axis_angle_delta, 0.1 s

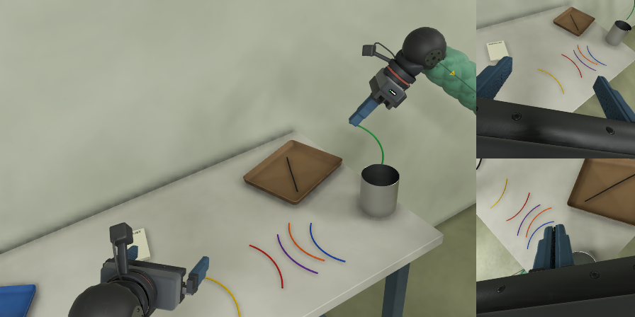R 492 -482 254, 58 33 -74, 29 -94 -18, 3. L 660 66 287, 19 -88 -44, -98 -18 -5, 110. Camera 271 528 884, 38 -72 -58, -91 -41 -9

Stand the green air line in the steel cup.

right position: 0.0 0.1 -0.6; gripper: 0.0
left position: 0.0 0.0 0.0; rotation: -0.60 -0.74 0.29 0.1
